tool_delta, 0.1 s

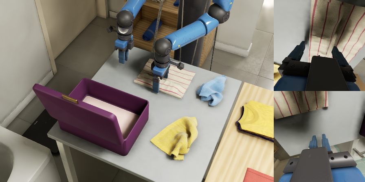R -70 1152 1263, -6 99 -13, -44 -14 -88, 20. L 109 1200 1150, 0 100 0, 45 -1 89, 94. Base. Camera 1225, 0 74 67, 100 0 0

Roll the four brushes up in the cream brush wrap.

R500500500 L500500507500500500500 B500500500
